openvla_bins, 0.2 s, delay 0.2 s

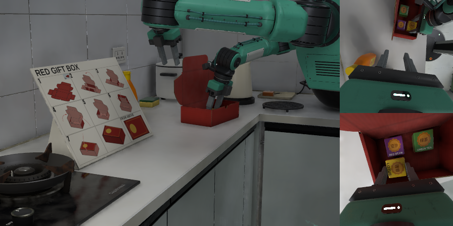R 163 -12 1813, -25 90 36, 59 -16 79, 51. L 3 -185 1695, 23 85 48, 82 10 -57, 44. Base. Camera 400, 0 -98 -20

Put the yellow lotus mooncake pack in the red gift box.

129 131 129 128 128 128 111 128 128 128 128 128 128 102 128 128 128
